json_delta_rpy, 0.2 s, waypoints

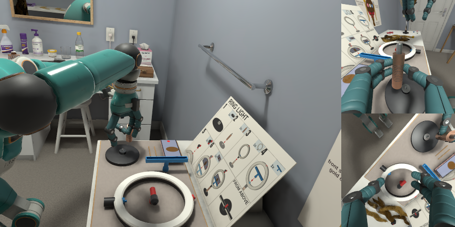R 493 -113 971, 0 2 -100, 64 77 1, 57, tips 0 -38 145, 12 36 147, -12 36 147. L 512 69 884, 29 -91 -30, -96 -28 -6, 18, tips 0 17 144, 12 -17 146, -12 -17 146. Base. Camera 503 -753 1372, 17 88 -44, 98 -12 12

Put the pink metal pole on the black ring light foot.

{"right": {"position": {"x": -0.1, "y": 0.1, "z": 0.2}, "thumb": {"thumb_x": 0.0, "thumb_y": 0.0, "thumb_z": 0.8}, "index": {"index_x": 0.0, "index_y": -0.1, "index_z": 0.1}, "middle": {"middle_x": 0.0, "middle_y": -0.1, "middle_z": 0.1}}, "left": {"position": {"x": -9.0, "y": 0.9, "z": -3.0}, "rotation": {"roll": -8.8, "pitch": -1.1, "yaw": 1.0}, "grip": 0.03, "thumb": {"thumb_x": 0.0, "thumb_y": -31.0, "thumb_z": -17.9}, "index": {"index_x": 0.0, "index_y": 26.0, "index_z": -12.0}, "middle": {"middle_x": 0.0, "middle_y": 26.0, "middle_z": -12.0}}, "base": {"forward": -0.1, "left": 0.0, "turn_left": 0.0}}
